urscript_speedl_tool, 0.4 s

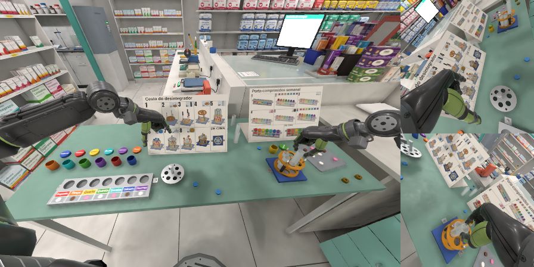R 393 390 345, -1 100 1, -57 -1 82, 11, tips 15 30 124, 15 66 125, 6 45 63, -10 43 56, -22 42 51. L -165 350 385, 0 100 0, -72 0 -69, 65, tips 15 7 124, 15 -101 125, 6 -43 74, -10 -40 66, -21 -39 59. Base. Camera 553, 0 65 76, 100 0 0

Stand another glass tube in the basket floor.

speedl(in_tool([-0.003, -0.002, 0.010, -0.01, 0.02, 0.00]), a=5) # right
rq_move(255) # right
set_thumb([0.000, 0.000, 0.000]) # right
set_index([0.000, 0.000, 0.000]) # right
set_middle([0.000, 0.000, 0.000]) # right
set_ring([0.000, 0.000, 0.000]) # right
set_little([0.000, 0.000, 0.000]) # right
speedl(in_tool([0.000, 0.000, 0.000, 0.00, 0.00, 0.00]), a=5) # left
rq_move(85) # left
set_thumb([0.000, 0.000, 0.000]) # left
set_index([0.000, 0.000, 0.000]) # left
set_middle([0.000, 0.000, 0.000]) # left
set_ring([0.000, 0.000, 0.000]) # left
set_little([0.000, 0.000, 0.000]) # left
set_base([0.000, 0.000, 0.000])
